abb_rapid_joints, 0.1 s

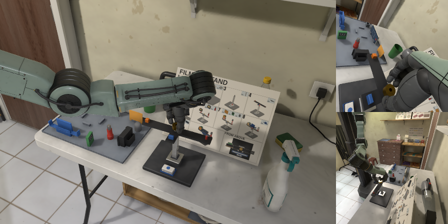R joints 50 55 39 37 -99 -94, 597 -428 206, 0 0 -100, 65 76 0, 33, tips 20 30 149, 31 82 150, 8 82 150, -13 49 79. Torso joints 673. Camera -86 -783 862, 68 39 -62, 51 -86 2
MoveAbsJ [49.8,55.3,39.0,36.8,-98.8,-94.5], vmax, fine, tool0;
g_MoveTo 33.4;
Set_thumb [19.6,30.0,148.7];
Set_index [30.8,82.5,150.0];
Set_middle [7.9,82.5,149.7];
Set_ring [-13.3,48.6,79.2];
Set_torso [673.3];

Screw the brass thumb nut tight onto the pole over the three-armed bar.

MoveAbsJ [49.8,55.2,39.2,36.9,-98.9,-94.4], vmax, fine, tool0;
g_MoveTo 33.3;
Set_thumb [19.5,29.7,148.7];
Set_index [30.4,82.3,149.9];
Set_middle [7.8,83.1,149.5];
Set_ring [-13.3,48.8,79.6];
